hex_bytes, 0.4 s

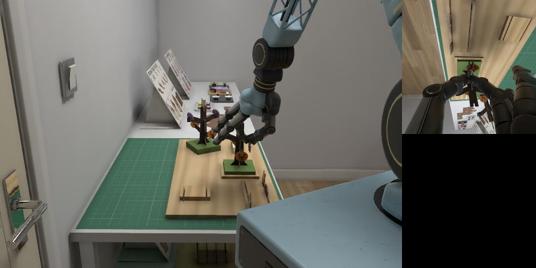R 149 373 1063, -13 94 32, -99 -13 -4, 0, tips 0 -12 175, 30 101 174, 0 8 177, -30 99 175. Camera 538, 0 32 95, 100 0 0

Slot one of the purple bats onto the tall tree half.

4C073F69E7E8B5E861FF78008008008007EB80C8008008008007E380C
